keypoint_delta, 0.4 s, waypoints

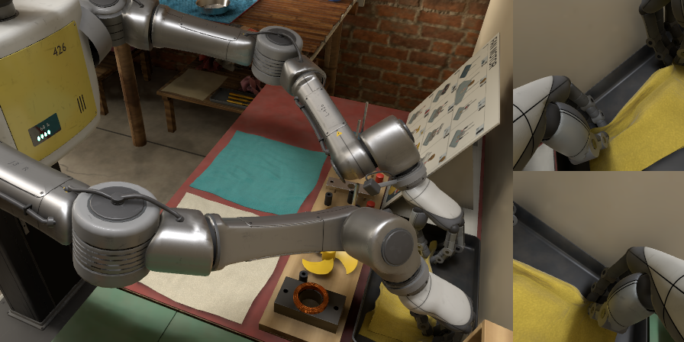R 284 657 406, 4 100 4, 94 -2 -34, 0, tips 18 46 132, 25 61 135, 6 61 135, -11 56 131. L 330 657 570, 5 99 -10, -85 10 52, 1, tips 18 -46 131, 24 -62 134, 6 -64 134, -11 -62 132. Base. Camera 677, 0 63 78, 100 -1 0

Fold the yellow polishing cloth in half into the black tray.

R500500500t501514494i498488495m500493497r500500500 L496502503508499495501499500t500489496i499509497m500504499r500502499
